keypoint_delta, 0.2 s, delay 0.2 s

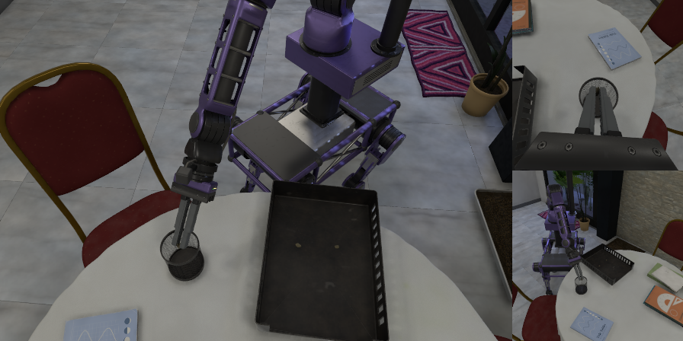R -157 683 334, -27 69 -67, -93 0 37, 7. Camera 799, 0 80 60, 100 0 0

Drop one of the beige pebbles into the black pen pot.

R500500500520500492480500508
